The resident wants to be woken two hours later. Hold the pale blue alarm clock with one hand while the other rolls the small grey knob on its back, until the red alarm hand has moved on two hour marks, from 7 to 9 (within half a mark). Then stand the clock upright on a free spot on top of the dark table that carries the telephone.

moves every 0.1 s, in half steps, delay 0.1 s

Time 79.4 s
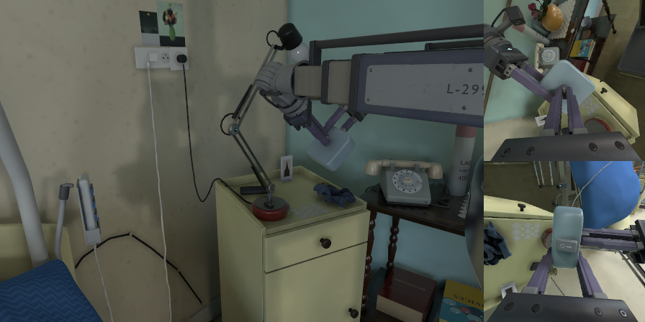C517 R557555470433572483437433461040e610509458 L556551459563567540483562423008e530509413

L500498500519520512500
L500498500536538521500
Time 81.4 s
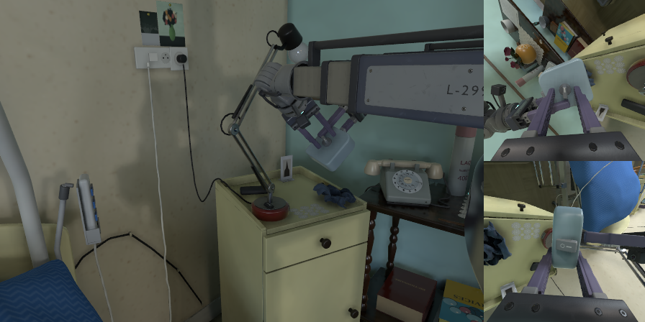C517 R557555470433572483437433461040e610510458 L556552459563567540425566508038e530510413

R519514512503504488500 L502498498502500502500
R553542533509510469500 L504498498502502502500
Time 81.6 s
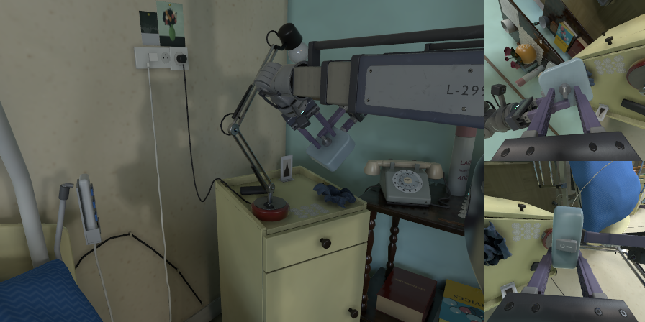C517 R558556471435574484435434461040e610510458 L556552459563567540425566508038e530510413

R576552553502522458500 L514494499506508501500
R575538563485540461500 L528488500514518501500
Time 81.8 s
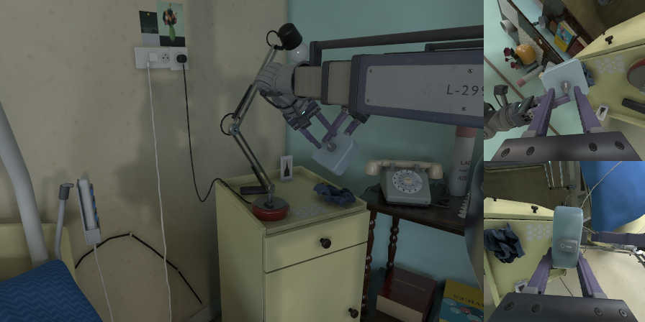C517 R566562476445583490424445464040e611510459 L557551459564566539425566511038e530510413

R565524564473552470500 L538482499520524502500
R559514561468558477500 L542482500522526502500
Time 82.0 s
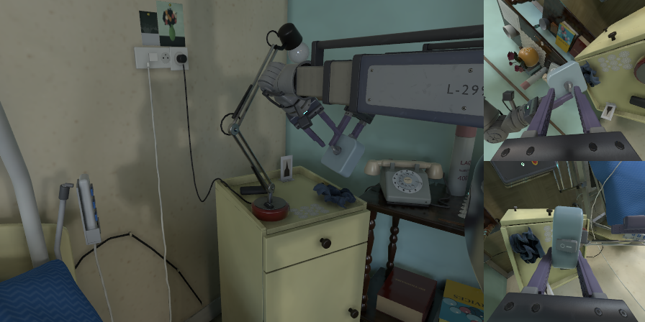C517 R573565483453588491414452484040e612509465 L561550459566564538426564521038e532509413

R557512557467560481500 L542482498522526500500
R559510555467562481500 L542482498524524500500
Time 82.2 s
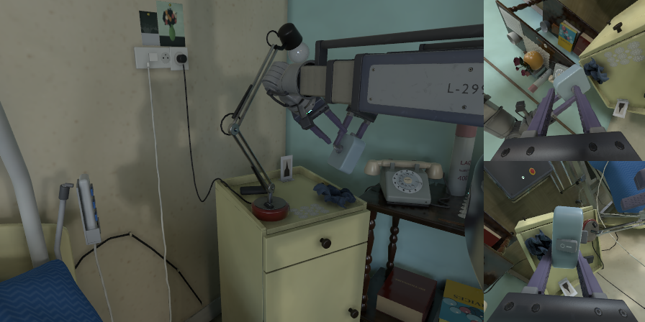C517 R579566489457590490410458508040e614509471 L566548459570562537428561533038e534509414

R560508553467562481500 L541480495524524500500
R562506551469562481500 L541480495524524500500
